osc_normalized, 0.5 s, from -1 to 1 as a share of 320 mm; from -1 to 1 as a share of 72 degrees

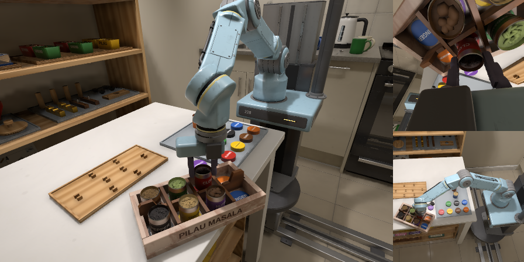R 713 77 75, 0 0 -100, 64 -77 0, 40. Base. Camera 1078 299 400, -72 -52 -46, -56 82 -3

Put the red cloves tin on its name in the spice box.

[0.000, 0.000, -0.050, 0.000, 0.000, 0.000, -0.54, 0.000, 0.000, 0.000]
